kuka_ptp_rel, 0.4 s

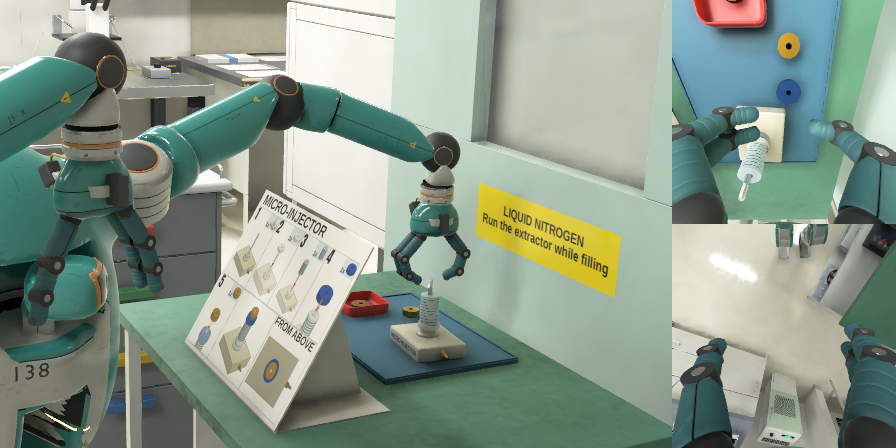R joints 106 56 -51 110 116 -111 -5, 354 -114 326, 0 0 -100, 0 100 0, 126, tips 0 -75 146, 12 74 147, -12 74 147. L joints 75 113 -103 62 -54 70 15, 234 760 102, -1 -1 -100, 52 85 -1, 48, tips 0 33 129, 12 -32 130, -12 -32 131. Torso joints 477. Base. Camera 1189 -831 696, -57 78 -26, 80 60 3

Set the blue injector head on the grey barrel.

L: PTP_REL {A1 -6.35, A2 -4.91, A3 -4.22, A4 -3.23, A5 8.75, A6 -7.29, A7 -31.71}
L: GRIP(48.1)
